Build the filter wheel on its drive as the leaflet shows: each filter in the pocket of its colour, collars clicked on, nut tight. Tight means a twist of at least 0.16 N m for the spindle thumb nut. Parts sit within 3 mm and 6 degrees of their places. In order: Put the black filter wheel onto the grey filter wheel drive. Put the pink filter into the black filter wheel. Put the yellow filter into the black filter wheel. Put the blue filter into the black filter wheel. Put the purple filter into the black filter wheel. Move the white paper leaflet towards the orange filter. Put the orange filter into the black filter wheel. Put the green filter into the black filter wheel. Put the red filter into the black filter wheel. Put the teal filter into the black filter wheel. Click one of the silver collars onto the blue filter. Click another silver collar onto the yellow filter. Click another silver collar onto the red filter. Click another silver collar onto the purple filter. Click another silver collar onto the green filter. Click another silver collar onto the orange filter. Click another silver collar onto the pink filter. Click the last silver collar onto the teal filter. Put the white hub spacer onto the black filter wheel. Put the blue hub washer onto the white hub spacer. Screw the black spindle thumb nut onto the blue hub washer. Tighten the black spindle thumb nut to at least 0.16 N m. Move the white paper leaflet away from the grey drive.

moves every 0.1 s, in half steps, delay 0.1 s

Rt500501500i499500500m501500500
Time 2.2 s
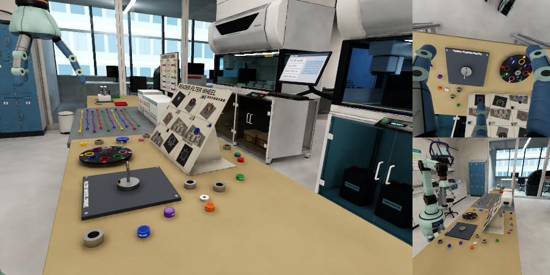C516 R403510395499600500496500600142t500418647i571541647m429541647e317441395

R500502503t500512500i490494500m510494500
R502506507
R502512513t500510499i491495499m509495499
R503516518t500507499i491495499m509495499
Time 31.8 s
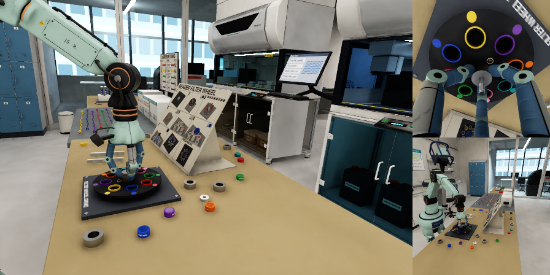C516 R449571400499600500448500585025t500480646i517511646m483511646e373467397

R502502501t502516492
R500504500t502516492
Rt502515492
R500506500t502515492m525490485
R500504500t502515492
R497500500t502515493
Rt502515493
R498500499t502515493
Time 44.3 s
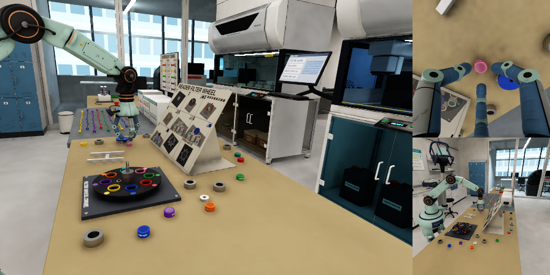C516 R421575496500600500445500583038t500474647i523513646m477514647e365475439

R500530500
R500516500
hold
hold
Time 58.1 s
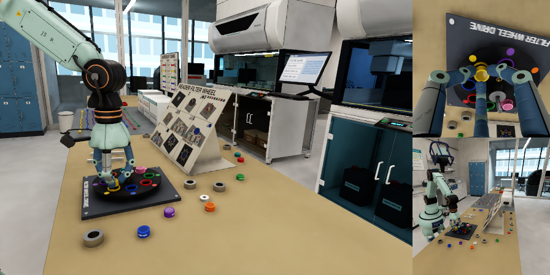C516 R444570386500600500488500599019t500483646i516509646m486508646e369463392

R502502501t500506497i491495495m509496496
R503506500
R501510498t500507497
R501510498
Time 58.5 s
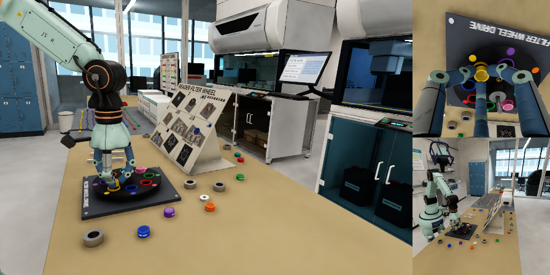C516 R444571387500600500488500599020t500482646i516509646m486508647e370463392

R500506500
hold
hold
hold
Rt500503499i495497498m505498498
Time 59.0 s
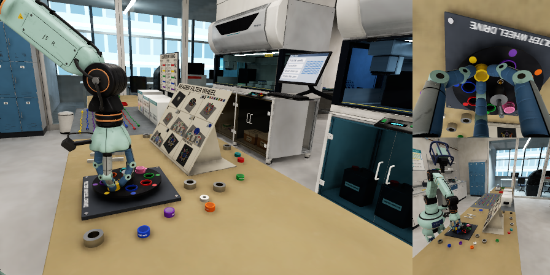C516 R444572386500600500488500599020t500482646i516509646m486508647e370464392

Rt500499500i499500500m501500500
Rt500498500i502501500m498501500
Rt500496500i503502500m496502500
hold
Rm496502500
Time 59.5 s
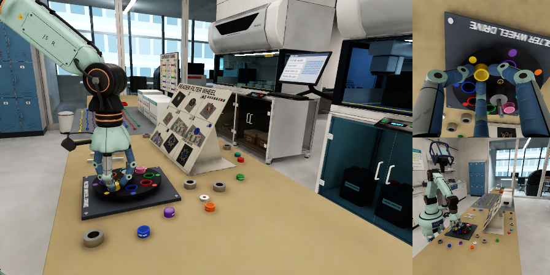C516 R444572386500600500488500599026t500479646i519511646m483510647e370464392

Rt500499500m497502500
Rt500499500
R500490500
R500474500
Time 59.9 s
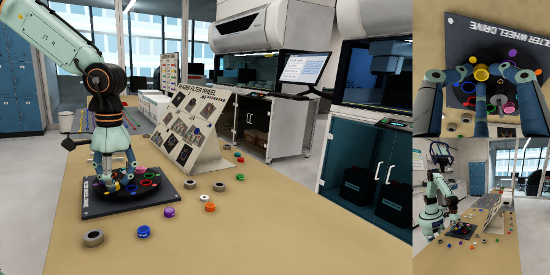C516 R444572386500600500488500599030t500477646i520511646m480512647e370464392

R508464491t500496500i503502500m498502500
R520466475
R537476455500502500500
R554490433500504500500
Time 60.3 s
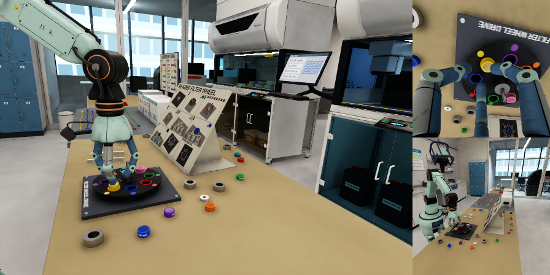C516 R447565383500600500488500599036t500473646i522513646m478513647e369463391

R563502422500506500500
R567510418500506500500
R564514421498506499500
R558512428498506499500
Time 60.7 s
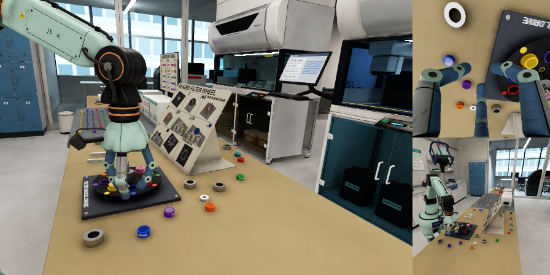C516 R461565366499600500492500600037t500473646i523513646m477513647e379473384

R545510443
R533508460
R520504475500502497500
hold
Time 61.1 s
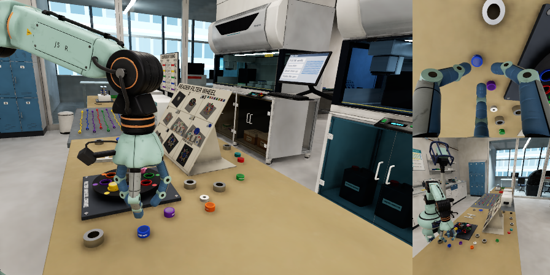C516 R470567354500600500495500600037t500473646i523513646m477513647e387486377

hold
hold
hold
R501516498
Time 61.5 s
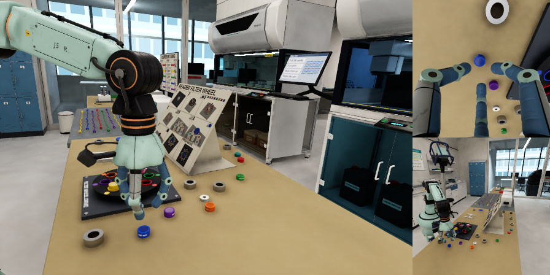C516 R470567354500600500495500600037t500473646i523513646m477513647e388487377

R503534497
R503544497
R501546498
R500540500
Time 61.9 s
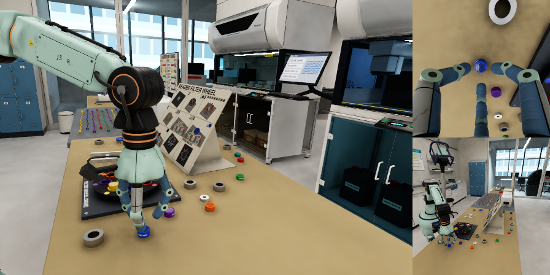C516 R470575353500600500495500600037t500473646i523513646m477513647e389489376

R500528500
R500514500
hold
hold
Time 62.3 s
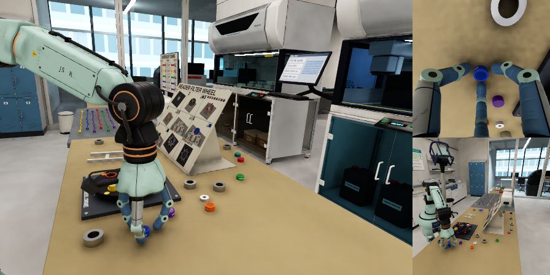C516 R470580353500600500495500600037t500473646i523513646m477513647e390491376

Rt500505500i496498500m505497499
hold
Rt500505500i496498500m505497500
Rt500505500i496498500m504497500
Rt500505500i496498500m504498500
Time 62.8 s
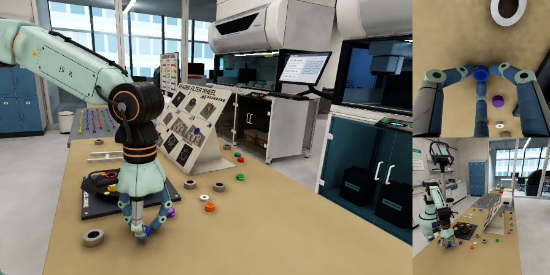C516 R470580353501600500495500600027t500478646i519511646m482511647e390491376

Rt500505500i496498500m504497500
Rt500500501i499499500m502499500
Rt500503498i495497497m505497497
Rt500508496i490494495m510494494
Rt500511494i486492492m513492492
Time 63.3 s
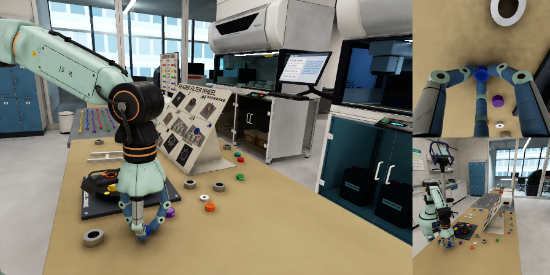C516 R470580353501600500495500600021t500481647i517510647m485509647e390491376

R500492500i487492493
R499478502m512493494
R493466517
R480458541499502502500
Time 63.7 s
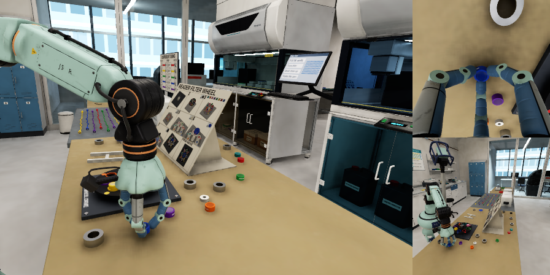C516 R470578353500600500495500600019t500483646i516509646m486508646e390490376

R470458564499504502500
R464466577500506500500
R460474585502508501500
R459478586502508501500
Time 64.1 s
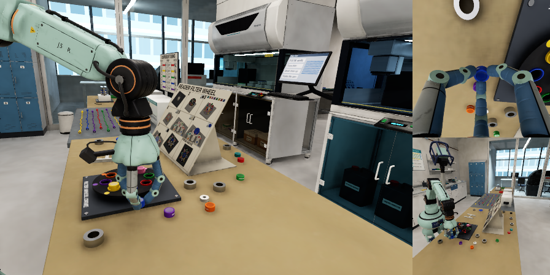C516 R464569366501600499498501600019t500483646i516509646m486508646e383479383

R463486579502506501500
R467498567502504501500
R477512547
R488522526
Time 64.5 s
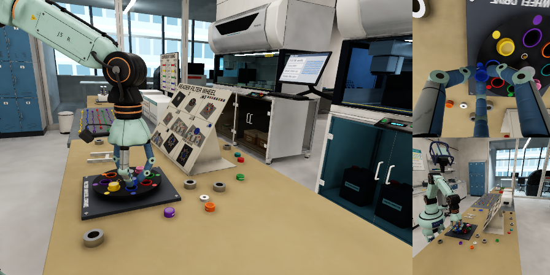C516 R456566383500600500503500600019t500483646i516509646m486508646e376470391

R495520512
hold
hold
R498500499500502500500
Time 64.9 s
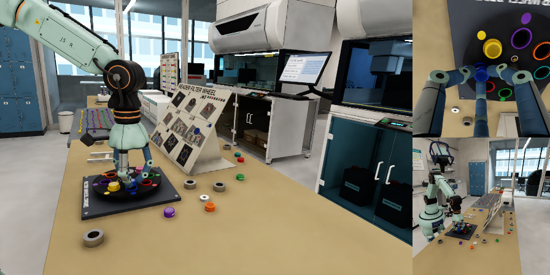C516 R455570387500600500503500600019t500483646i516509646m486508646e376469392

hold
R501500498
R501502498
R501504498
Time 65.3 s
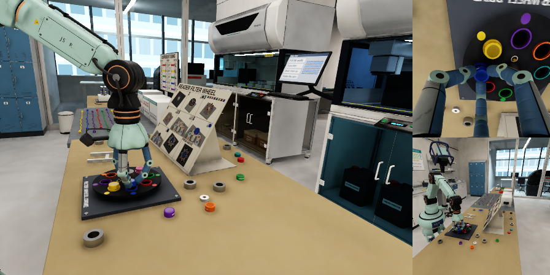C516 R455570387500600500504500600019t500483646i516509646m486508646e376469392

R501506498
R501506498t500509496m513494494
R500506500
R500506500
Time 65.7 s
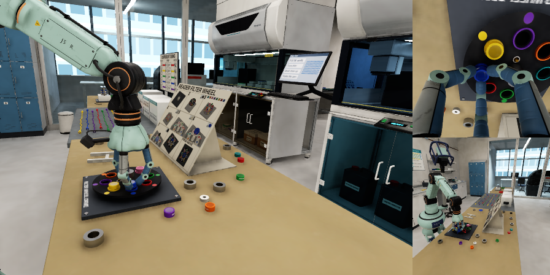C516 R455571386500600500504500600019t500483646i516509646m486508646e377470392

R500506500
R500504500
hold
hold
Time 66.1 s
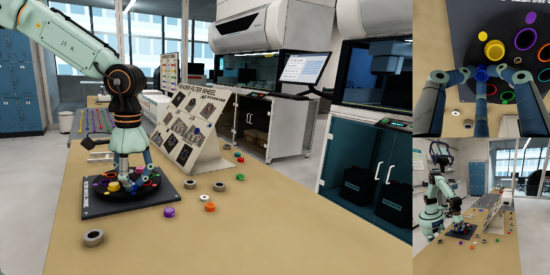C516 R455572387500600500504500600019t500483646i516509646m486508646e377470392

Rt500505498i494496497m506497497
Rt500501500i499500500m501500500
Rt500498500i502501500m498501500
Rt500496500i503502500m497502500
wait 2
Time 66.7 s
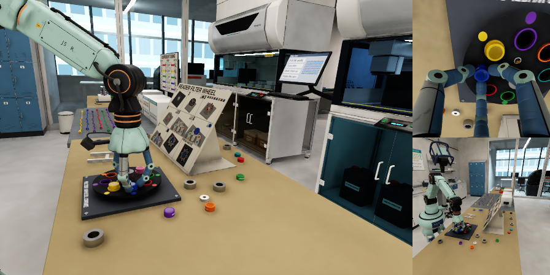C516 R455572387500600500504500600025t500479646i518511646m483510646e377470392

Rt500499500m497501500
Rt500499500i501500500
R500490500t500499500m498501500
R500474500t500499500
R510466495500498500500t500496500i503502500m497502500
